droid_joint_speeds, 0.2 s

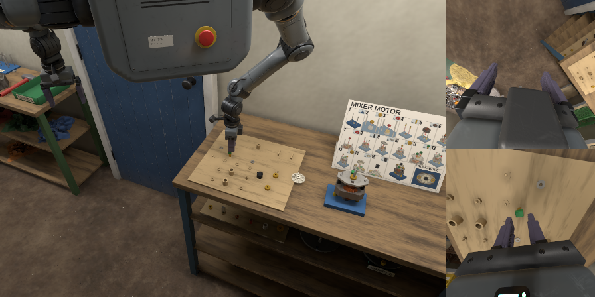R joints 37 35 -99 78 -38 -32 -129, 294 -211 71, 0 0 -100, 94 -33 0, 31. L joints 77 80 -100 124 -71 -15 131, 318 388 385, 0 0 -100, 0 -100 0, 94. Torso joints 768. Base. Camera -754 51 995, 74 -16 -66, -22 -98 -1

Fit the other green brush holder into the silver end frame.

[-0.06, -0.12, -0.05, -0.26, 0.14, 0.10, -0.12, 0.67, 0.00, 0.00, 0.00, 0.00, 0.00, 0.00, 0.00, 0.00, 0.000, 0.000, 0.000, 0.00]
